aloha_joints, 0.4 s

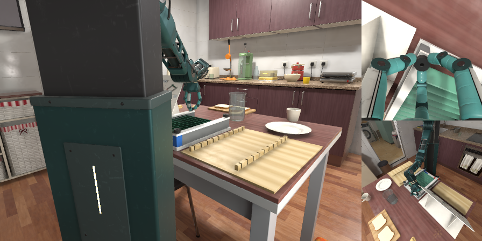R joints 7 48 52 37 -78 118, 673 2 89, 6 3 -100, -58 -81 -6, 24, tips 0 -20 153, 18 10 153, -18 10 153. Torso joints 647. Base. Camera -450 -238 322, 93 25 -26, 26 -97 -2
[0.116, 0.842, 0.916, 0.650, -1.359, 2.057, 0.16, 0.000, -0.020, 0.153, 0.018, 0.010, 0.153, -0.018, 0.010, 0.153, 0.647, 0.000, 0.000, 0.000]

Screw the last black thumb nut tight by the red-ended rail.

[0.041, 0.716, 1.168, 0.216, -1.149, 2.874, 0.15, 0.000, -0.020, 0.152, 0.019, 0.011, 0.152, -0.019, 0.011, 0.153, 0.648, 0.000, 0.000, 0.000]
